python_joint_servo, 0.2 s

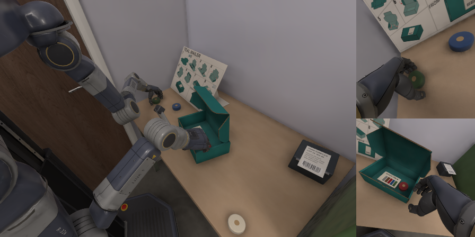R joints -39 5 8 108 0 -72 27, 413 26 151, -6 29 -95, 99 16 -1, 39, tips 15 20 124, 21 74 125, 4 74 126, -12 75 122, -28 76 109. L joints 16 22 71 77 10 -62 -57, 315 574 17, 0 0 -100, -81 -58 0, 72, tips 15 -3 125, 21 -90 126, 4 -90 125, -13 -91 122, -27 -92 108. Torso joints 674. Base. Camera 330 -366 649, 9 74 -66, 97 -22 -12
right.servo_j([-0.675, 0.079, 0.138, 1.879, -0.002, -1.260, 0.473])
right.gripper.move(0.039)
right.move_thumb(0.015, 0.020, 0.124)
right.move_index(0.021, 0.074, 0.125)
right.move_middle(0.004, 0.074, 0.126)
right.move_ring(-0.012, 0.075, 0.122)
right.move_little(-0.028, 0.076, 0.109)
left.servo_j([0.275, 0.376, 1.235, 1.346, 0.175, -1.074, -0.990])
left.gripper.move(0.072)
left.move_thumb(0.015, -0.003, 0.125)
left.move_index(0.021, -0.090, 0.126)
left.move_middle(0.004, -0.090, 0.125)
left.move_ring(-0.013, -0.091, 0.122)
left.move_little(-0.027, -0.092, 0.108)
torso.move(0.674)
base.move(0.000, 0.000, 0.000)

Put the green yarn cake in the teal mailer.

right.servo_j([-0.543, 0.141, 0.238, 1.827, 0.244, -1.260, 0.257])
right.gripper.move(0.037)
right.move_thumb(0.016, 0.020, 0.124)
right.move_index(0.021, 0.072, 0.125)
right.move_middle(0.004, 0.072, 0.126)
right.move_ring(-0.012, 0.070, 0.122)
right.move_little(-0.028, 0.072, 0.109)
left.servo_j([0.276, 0.377, 1.234, 1.344, 0.173, -1.073, -0.990])
left.move_thumb(0.015, -0.003, 0.124)
left.move_middle(0.005, -0.091, 0.125)
left.move_little(-0.027, -0.093, 0.108)
